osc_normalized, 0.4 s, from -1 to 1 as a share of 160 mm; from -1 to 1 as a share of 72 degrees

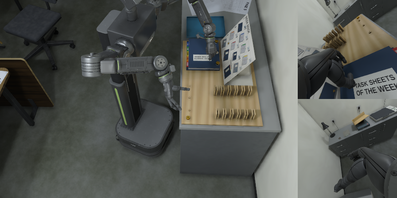R 496 -343 517, 83 20 -53, -5 -91 -41, 81, tips 13 -10 103, 18 89 104, 3 90 105, -11 90 102, -24 88 86. L 417 317 100, -6 2 -100, -60 80 5, 21, tips 13 -16 91, 14 -63 92, 6 -37 62, -8 -34 55, -18 -33 50. Base. Camera 765 -1049 1624, -31 48 -82, 89 44 -8

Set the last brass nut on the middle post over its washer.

[0.001, -0.002, -0.001, 0.000, 0.000, 0.000, -1.00, 0.000, 0.000, 0.000, 0.000, 0.000, 0.000, 0.000, 0.000, 0.000, 0.000, 0.000, 0.000, 0.000, 0.000, 0.000, -0.008, -0.596, -0.084, 0.006, -0.007, -0.214, 0.48, 0.000, 0.000, 0.000, 0.000, 0.000, 0.000, 0.000, 0.000, 0.000, 0.000, 0.000, 0.000, 0.000, 0.000, 0.000, 0.000, 0.000, 0.000]
